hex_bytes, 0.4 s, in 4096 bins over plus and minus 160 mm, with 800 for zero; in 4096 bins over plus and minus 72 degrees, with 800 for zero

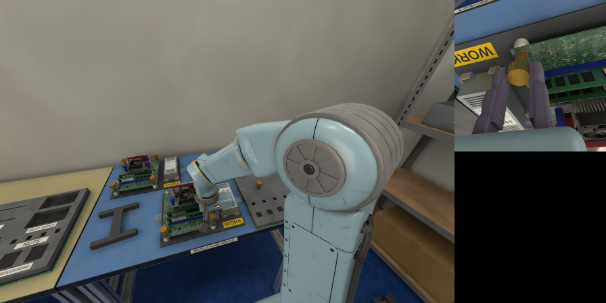R -60 479 352, 0 100 0, -97 0 -23, 22. Camera 526, 0 53 85, 100 0 0

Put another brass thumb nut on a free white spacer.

7A47D68017FC7FECE0C38
